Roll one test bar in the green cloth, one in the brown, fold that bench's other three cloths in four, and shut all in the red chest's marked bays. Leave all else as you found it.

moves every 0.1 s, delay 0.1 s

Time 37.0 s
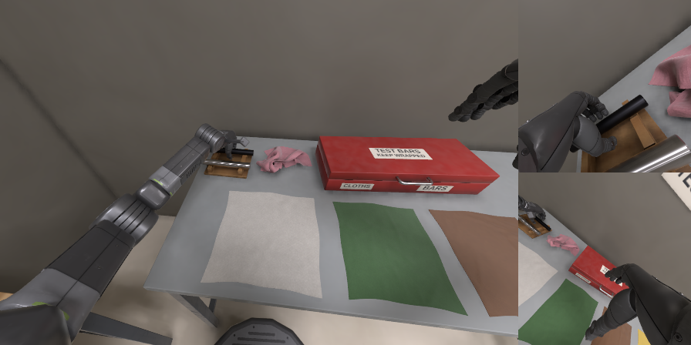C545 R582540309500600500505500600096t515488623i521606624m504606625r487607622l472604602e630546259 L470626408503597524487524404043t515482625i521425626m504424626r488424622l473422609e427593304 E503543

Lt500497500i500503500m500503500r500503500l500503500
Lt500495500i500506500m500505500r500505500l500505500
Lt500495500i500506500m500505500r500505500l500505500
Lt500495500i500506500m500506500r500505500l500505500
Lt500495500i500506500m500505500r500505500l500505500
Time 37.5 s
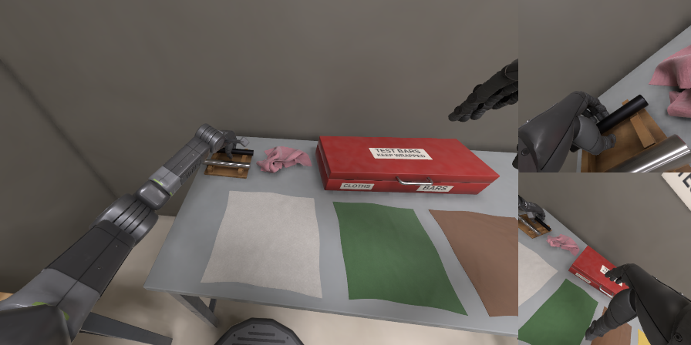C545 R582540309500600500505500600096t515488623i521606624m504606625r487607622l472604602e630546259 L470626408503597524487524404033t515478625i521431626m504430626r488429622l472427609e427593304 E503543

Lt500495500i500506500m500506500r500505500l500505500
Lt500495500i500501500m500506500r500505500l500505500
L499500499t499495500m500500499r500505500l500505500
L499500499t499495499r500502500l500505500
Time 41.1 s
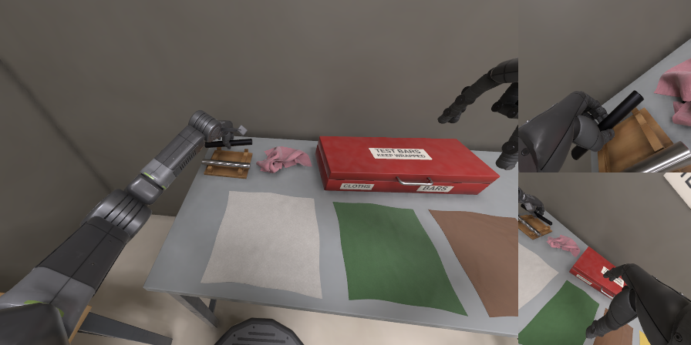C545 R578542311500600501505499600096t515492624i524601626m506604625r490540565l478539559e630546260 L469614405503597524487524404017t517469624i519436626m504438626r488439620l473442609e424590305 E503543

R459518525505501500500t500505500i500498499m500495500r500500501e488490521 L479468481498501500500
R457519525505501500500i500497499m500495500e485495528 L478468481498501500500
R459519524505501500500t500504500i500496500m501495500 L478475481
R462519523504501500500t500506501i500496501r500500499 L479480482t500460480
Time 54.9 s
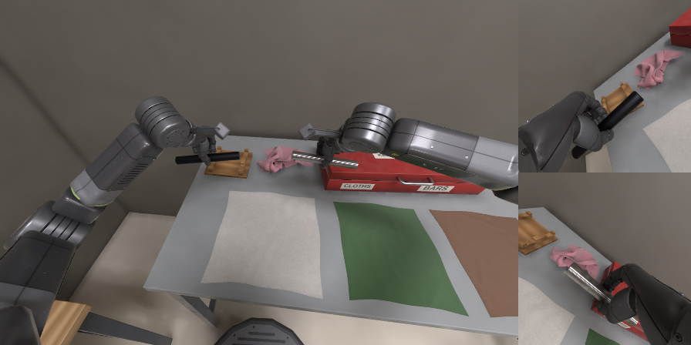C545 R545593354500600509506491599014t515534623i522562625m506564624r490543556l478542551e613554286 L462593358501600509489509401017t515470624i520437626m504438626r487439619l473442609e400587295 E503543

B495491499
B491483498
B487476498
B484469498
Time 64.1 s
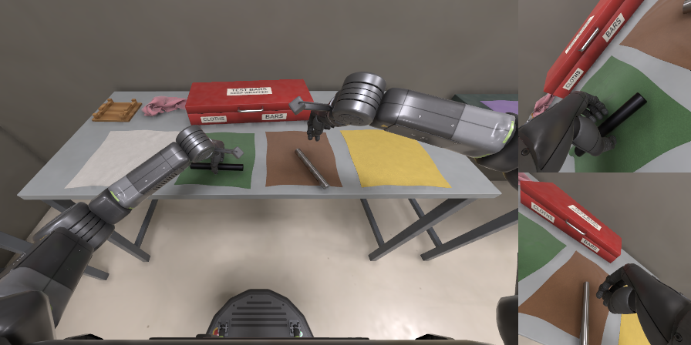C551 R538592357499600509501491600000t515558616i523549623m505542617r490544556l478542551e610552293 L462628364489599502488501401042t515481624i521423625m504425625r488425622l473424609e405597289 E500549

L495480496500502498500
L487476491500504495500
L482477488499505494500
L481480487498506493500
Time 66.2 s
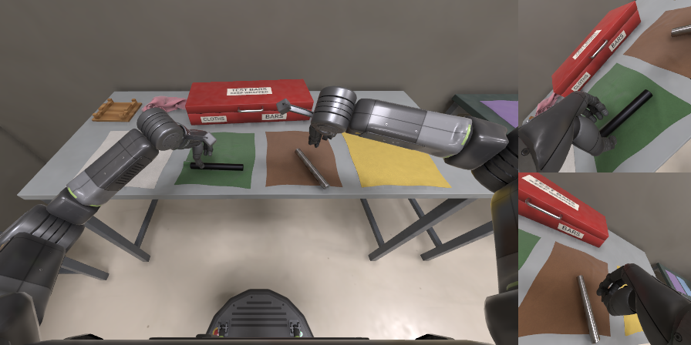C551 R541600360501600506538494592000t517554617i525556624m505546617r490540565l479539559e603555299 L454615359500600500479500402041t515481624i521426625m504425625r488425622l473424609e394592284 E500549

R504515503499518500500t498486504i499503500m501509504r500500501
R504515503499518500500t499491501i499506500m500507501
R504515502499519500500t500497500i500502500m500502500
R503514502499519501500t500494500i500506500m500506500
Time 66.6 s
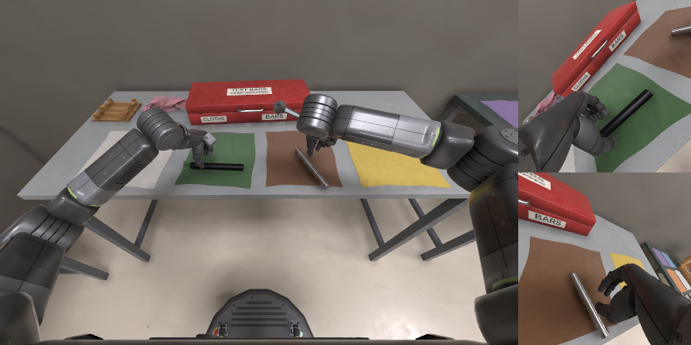C551 R542608361502600504562496579021t515529624i524565625m506565625r490540566l478539560e597559302 L454615359500600500479500402041t515481624i521426625m504425625r488425622l473424609e394592284 E500549

R503514503499518501500t500498500i500502500m500502500e486503507
R503513502499516501500t500495500i500505500m500505500e487497507
R504511502499515501500t500497500i500502500m500502500e487496507
R504511502499514501500t500495500i500504500m500504500e488499506
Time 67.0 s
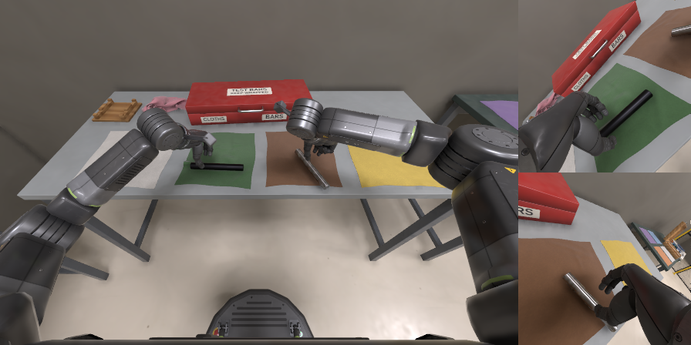C551 R544614362501600501580498560030t515525624i524569625m506569625r490540566l478539560e591560306 L454615359500600500479500402041t515481624i521426625m504425625r488425622l473424609e394592284 E500549

R503509502500513500500t500497500e489499505
R503508501500511500500t500496500i500504500m500504500e491501504 L500498499
R502506501500508501500
R501504500500506501500t500496500i500504500m500504500
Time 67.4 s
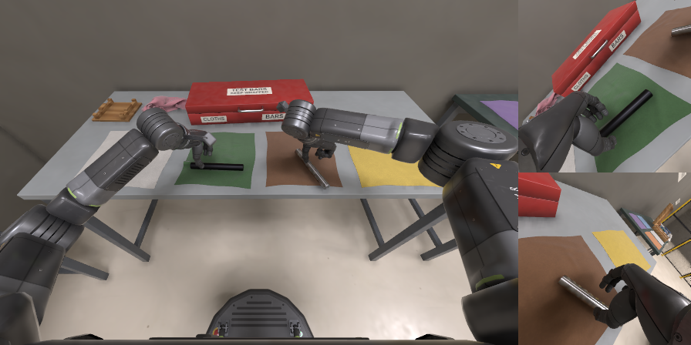C551 R545619363500600500590500543039t515520624i524574625m506574625r490540566l478539560e586560308 L454615359500600500479500402041t515481624i521426625m504425625r488425622l473424609e394592284 E500549

R501501500500504500500
R501501499
hold
hold
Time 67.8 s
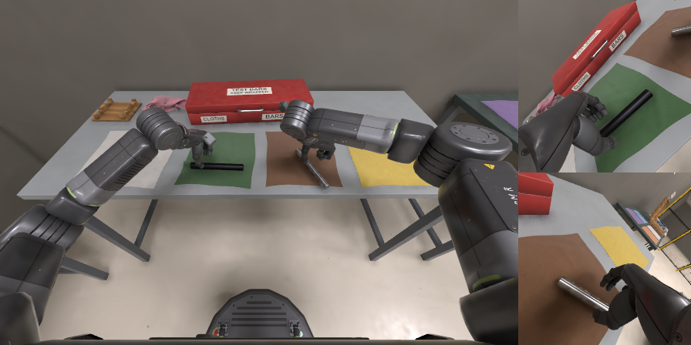C551 R545619364500600500592500540044t515517624i524576625m506577625r490540566l478539560e586561308 L454615359500600500479500402041t515481624i521426625m504425625r488425622l473424609e394592284 E500549

hold
hold
hold
R501499499
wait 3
R501504499t500501500i500499500m500499500
R501511499m500498500
R500517498t501505500i500498500
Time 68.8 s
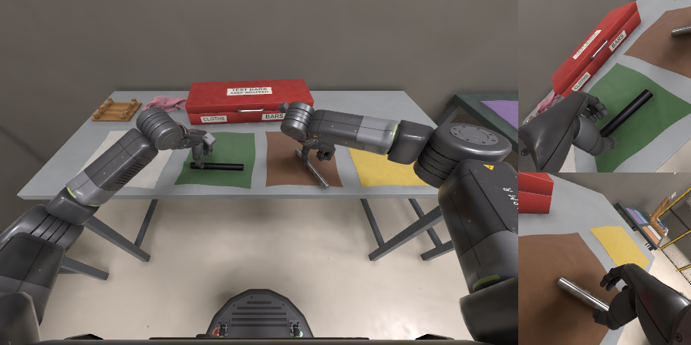C551 R545621364500600500592500540044t515518624i524576625m506576625r490540566l478539560e586561308 L454615359500600500479500402041t515481624i521426625m504425625r488425622l473424609e394592284 E500549

R500520498t500501500
R500518498t500504500i500498500m500498500
R501513498t500499500i500499500m500499500
R501506499
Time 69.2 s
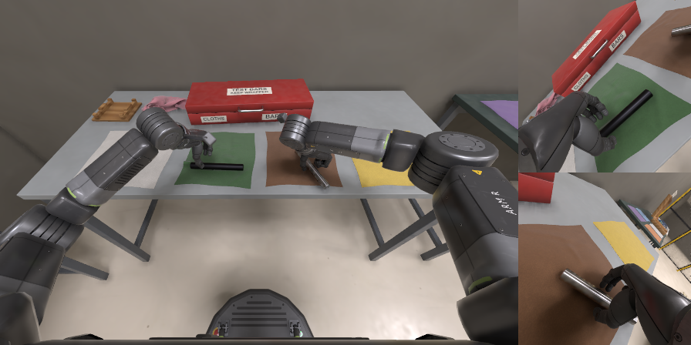C551 R545630363500600500592500540038t515521624i524574625m506574625r490540566l478539560e585566307 L454615359500600500479500402041t515481624i521426625m504425625r488425622l473424609e394592284 E500549

Rm500501500
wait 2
Rt500504500i500496500m500495500
hold
Ri500496500m500495500
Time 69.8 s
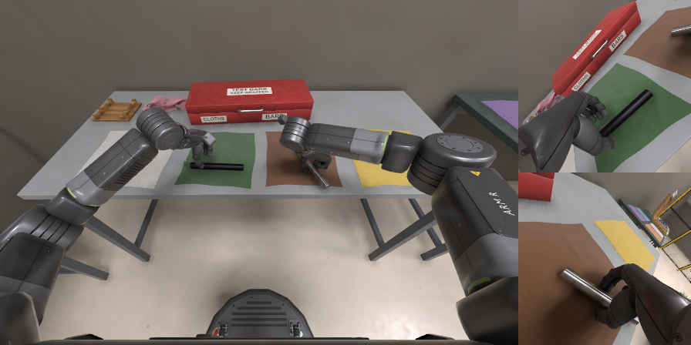C551 R545630363500600500592500540038t515521624i524573625m506573625r490540566l478539560e585566308 L454615359500600500479500402041t515481624i521426625m504425625r488425622l473424609e394592284 E500549

Rt500504500i500496500m500495500
Ri500496500m500495500
Rt500504500i500496500m500495500
Rt500504500i500496500m500495500
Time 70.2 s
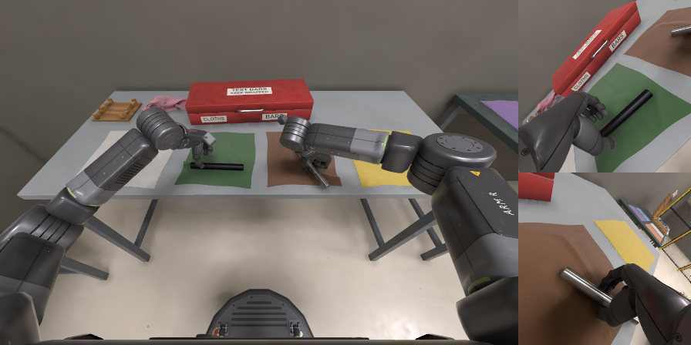C551 R545630363500600500592500540027t515525624i524567625m506566625r490540566l478539560e585566308 L454615359500600500479500402041t515481624i521426625m504425625r488425622l473424609e394592284 E500549

Rt500504500i500496500m500501500
R500497499t500501500i500496500
R500495499t500504499i500498499m500497499
R501492499t501513497i499494498m500491498r500500498l501500498
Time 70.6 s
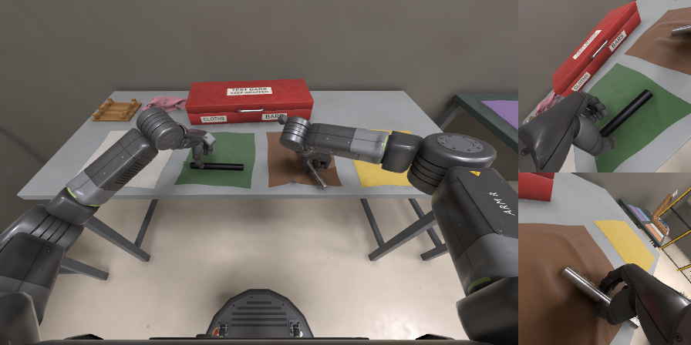C551 R545630363500600500592500540023t515527624i524564626m506566625r490540566l478539560e585566308 L454615359500600500479500402041t515481624i521426625m504425625r488425622l473424609e394592284 E500549

R501491499t502523493i498489497m499487496r500500497
R501493499t502526491i498488496m499487495r500500497l501500497
Rt502526491i498487496m499487494r500500497
Rm500487494r500500497l500500498
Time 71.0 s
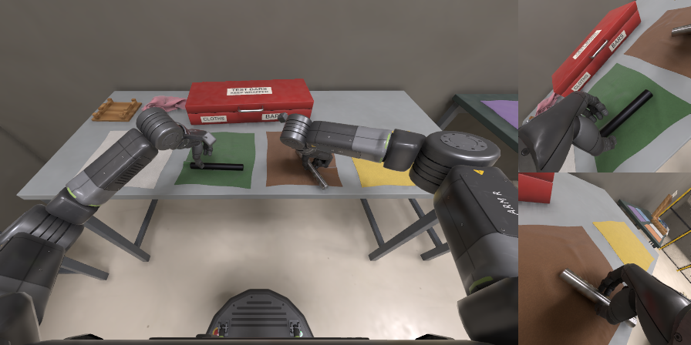C551 R545628363500600500592500540019t515529624i524563625m506562626r490540563l479539557e585565307 L454615359500600500479500402041t515481624i521426625m504425625r488425622l473424609e394592284 E500549

Rr500500497l500500498
Rr500500497l500500498
R500494499
R500492499r500501497l500501498
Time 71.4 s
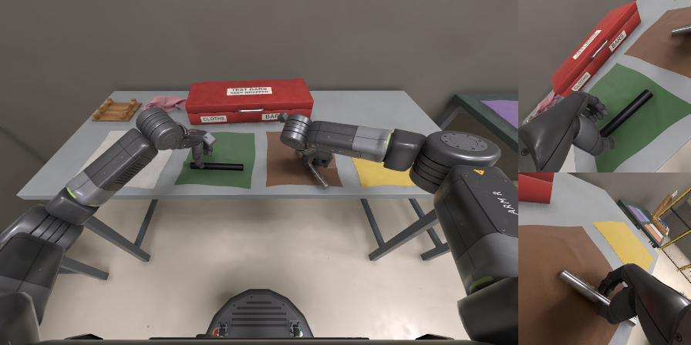C551 R545628363500600500592500540019t515529624i524562625m507562625r490540560l479539555e585565307 L454615359500600500479500402041t515481624i521426625m504425625r488425622l473424609e394592284 E500549

R500492499500499500500
R499495499500497500500
R498497500500493500500r499501499l500501498
R498495500500490500500
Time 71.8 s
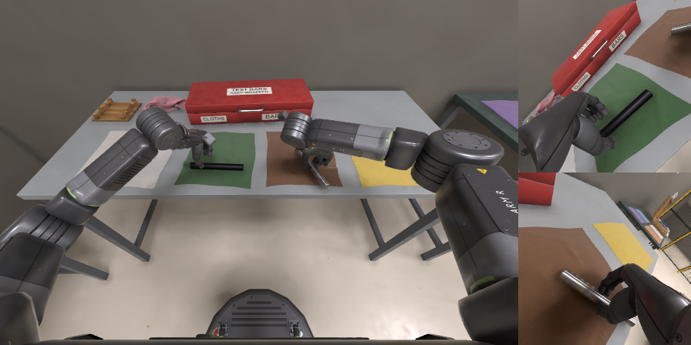C551 R545627363500600500591500542019t515529624i524562625m507562625r490541557l479540553e586564307 L454615359500600500479500402041t515481624i521426625m504425625r488425622l473424609e394592284 E500549

R498494499500488501500
R497496499500486501500t503526490r500502499l500501500
R497497500501484500500
R496496500501484500500
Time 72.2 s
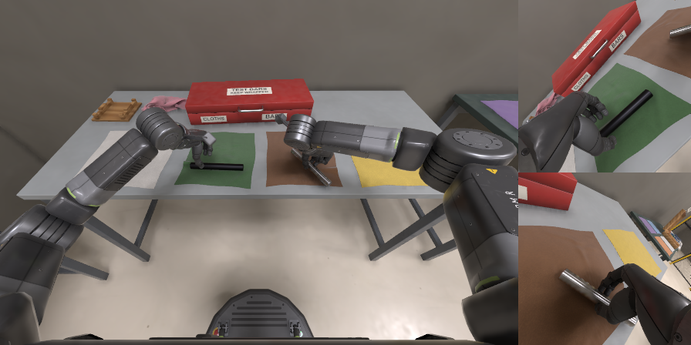C551 R544626363500600500582500558019t515529624i524562625m507562625r490542556l478542551e589563306 L454615359500600500479500402041t515481624i521426625m504425625r488425622l473424609e394592284 E500549

R496496500500483500500
R496497500500483501500
R497497500500484501500
R496497500500485500500
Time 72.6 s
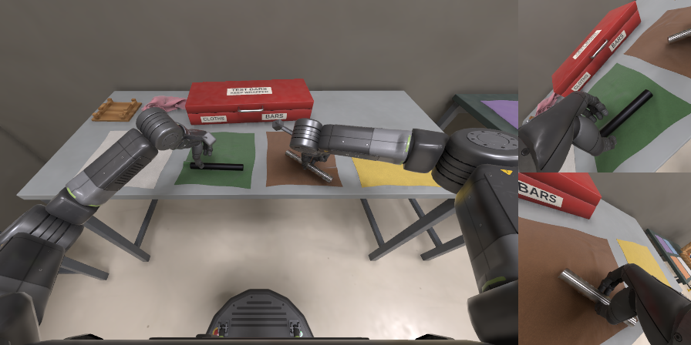C551 R542626364500600500565500576019t515529624i524563625m507562625r490543556l478542551e593561304 L454615359500600500479500402041t515481624i521426625m504425625r488425622l473424609e394592284 E500549

R496497500501485500500
R496497500501485501500
R497496500500484501500
R496496500500483500500
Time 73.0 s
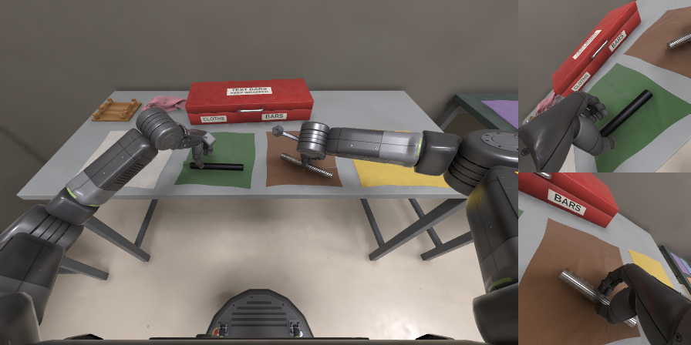C551 R541627364499600501545500589019t515529624i524563625m507562625r490543556l478542551e597561302 L454615359500600500479500402041t515481624i521426625m504425625r488425622l473424609e394592284 E500549

R496496500500483500500
R496497500501483500500
R496497500501484501500
R497497500500485501500
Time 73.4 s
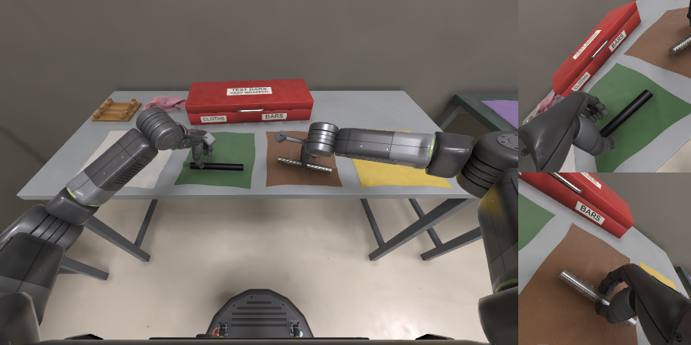C551 R539626365499600500521500598019t515529624i524563625m507562625r490543556l478542551e600560300 L454615359500600500479500402041t515481624i521426625m504425625r488425622l473424609e394592284 E500549

R497496500500487500500
R497497500500489500500
R498497499500492500500
R499497499500495500500
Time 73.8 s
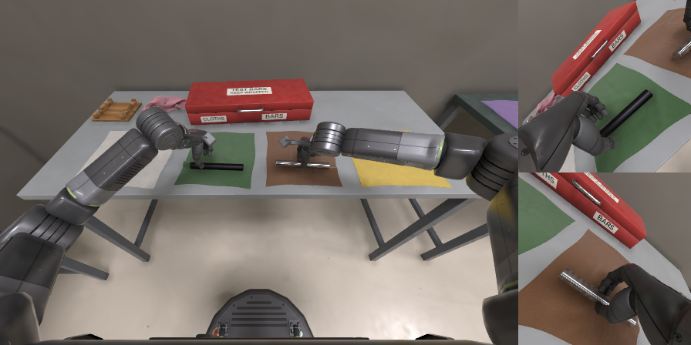C551 R537627365499600500501500600019t515529624i524563625m507562625r490543556l478542551e603559298 L454615359500600500479500402041t515481624i521426625m504425625r488425622l473424609e394592284 E500549

R499498499
R499500499
R500501499
R500500499
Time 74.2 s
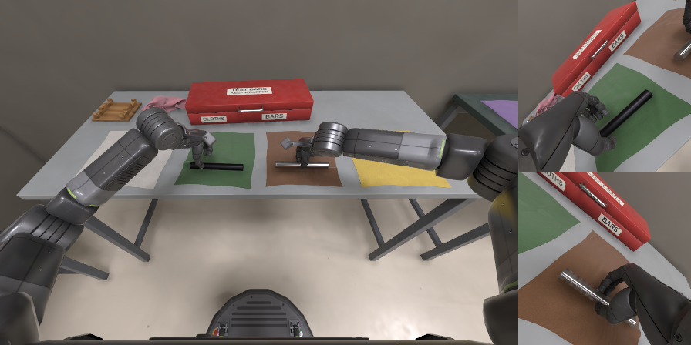C551 R537627365499600500496500600019t515529624i524563625m507562625r490543556l478542551e603559298 L454615359500600500479500402041t515481624i521426625m504425625r488425622l473424609e394592284 E500549

hold
hold
R500498499
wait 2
R500498499
hold
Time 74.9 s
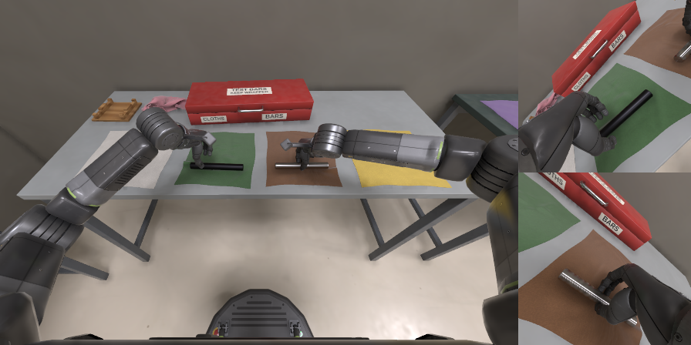C551 R537628365499600500497500600019t515529624i524563625m507562625r490543556l478542551e603560298 L454615359500600500479500402041t515481624i521426625m504425625r488425622l473424609e394592284 E500549

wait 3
Rt503524492
R500500498t501513496i499494498m499493497
Rt500501500i500500501m500499500
Rt500499500i500501500m500501500
R500500499t500499500i500501500m500502500
R500501499500499500500t500499499i500502499
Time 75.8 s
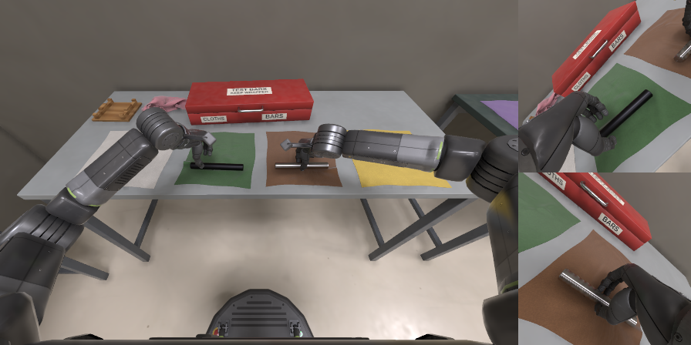C551 R537628365499600500497500600022t515527625i524564626m507564626r490543556l478542551e603560298 L454615359500600500479500402041t515481624i521426625m504425625r488425622l473424609e394592284 E500549

Rt500499500m500502500
Rt500499500i500502500
Ri500501500
Rt500497500i500504500m500505500r500499502l500499501
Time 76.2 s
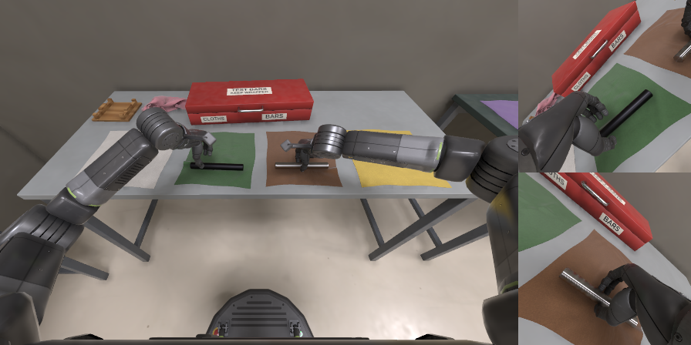C551 R537629365499600500496500600025t515526624i524566625m507566626r490543556l478542551e603560298 L454615359500600500479500402041t515481624i521426625m504425625r488425622l473424609e394592284 E500549

Rr500498506l501498505
Rr500499504l500499503
Rr500498506l501499505
Rt500496500i500504500m500504500l501499504
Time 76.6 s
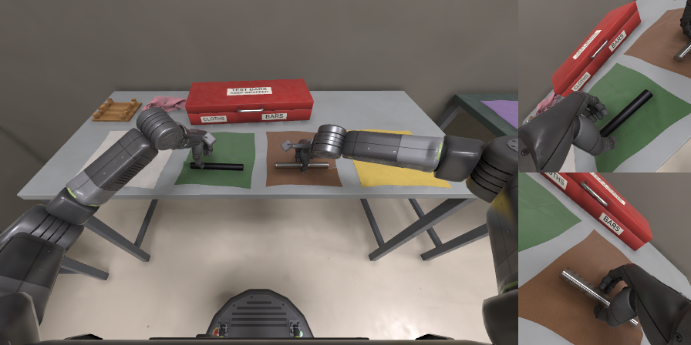C551 R537629365499600500496500600032t515523624i524570625m507570626r490542560l478540555e603560298 L454615359500600500479500402041t515481624i521426625m504425625r488425622l473424609e394592284 E500549

hold
Rr500500502
Rr500500502l500500501
R500496499
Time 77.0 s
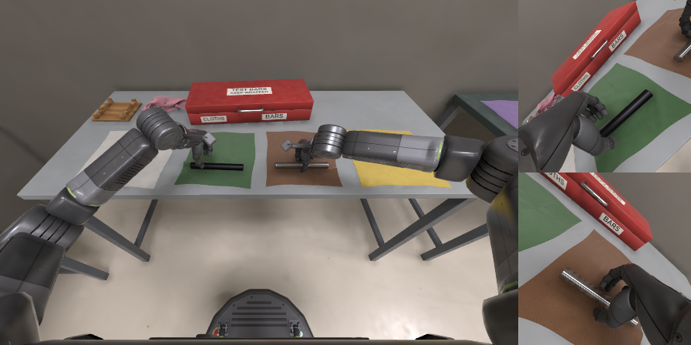C551 R537629365499600500496500600040t515520624i524574625m507574626r490540565l479539559e603560298 L454615359500600500479500402041t515481624i521426625m504425625r488425622l473424609e394592284 E500549

R500492499
R500488499
R500483499
R498478495500498500500
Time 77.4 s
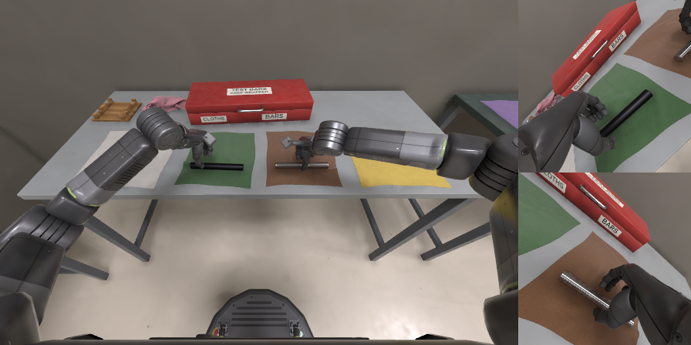C551 R537625365499600500496500600040t515519624i524574625m507574626r490540566l479539559e604559298 L454615359500600500479500402041t515481624i521426625m504425625r488425622l473424609e394592284 E500549

R493473488500494500500
R490472483500492499500
R489474482500491499500
R491482486500492500500
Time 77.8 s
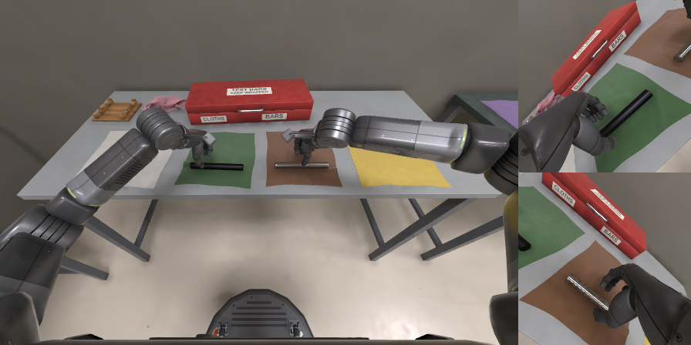C551 R534614360500600500487500599040t515519624i524574625m507574626r490540566l479539559e606554297 L454615359500600500479500402041t515481624i521426625m504425625r488425622l473424609e394592284 E500549

R496492493
hold
hold
hold
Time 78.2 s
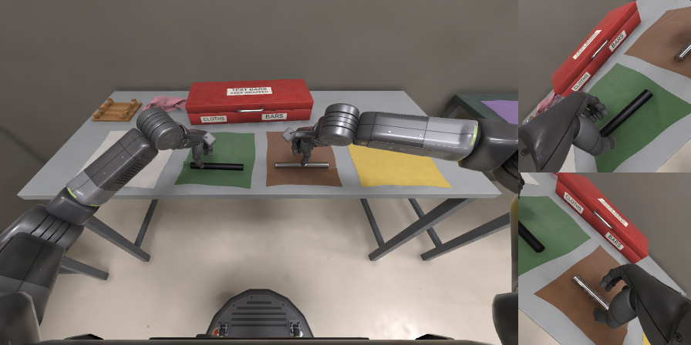C551 R532611358499600500482500598040t515519624i524574625m507574626r490540566l479539559e607552296 L454615359500600500479500402041t515481624i521426625m504425625r488425622l473424609e394592284 E500549

R500498499 Lt500503500i500495501m500504498r500501499
Lt500513501i498485502m500517488r500514494l501506499
Lt500523500i496477500m501529468r501530477l504524491
Lt500526498i495477497m502524459r502531458l507537469
Lt500519498i496484497m502511466r500517457l504527459
